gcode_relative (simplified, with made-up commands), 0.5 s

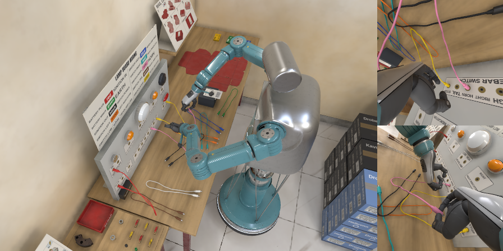R 508 -75 143, 0 0 -100, 67 74 0, 0, tips 18 36 106, 19 56 107, 6 45 63. L 594 69 138, 100 -7 -5, 9 70 70, 13, tips 18 -27 106, 17 -67 108, 7 -44 74. Base. Camera 155 975 1329, 20 -61 -77, -95 -32 0

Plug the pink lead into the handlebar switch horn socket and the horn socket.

T1 G91 G1 X-15.3 Y-57.4 Z21.3 A-0.1 B0.3 C6.7 S0.0
T2 G91 G1 X-87.8 Y-84.0 Z53.5 A0.1 B-1.3 C-12.0 S13.6
